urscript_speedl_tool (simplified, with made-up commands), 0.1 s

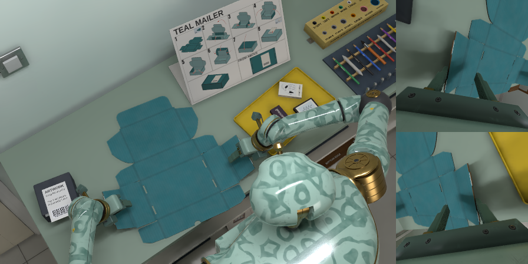R 129 1502 680, -44 90 0, 83 41 38, 62. L -256 1502 500, 29 90 33, 83 -41 39, 62. Base. Camera 1570, -1 89 46, 100 1 0

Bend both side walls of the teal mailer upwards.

right: speedl(in_tool([-0.010, -0.033, 0.063, -0.65, 0.00, -0.09]), a=5)
right: rq_move(119)
left: speedl(in_tool([-0.009, 0.028, 0.063, 0.66, -0.04, 0.06]), a=5)
left: rq_move(118)
set_base([0.000, 0.000, 0.00])
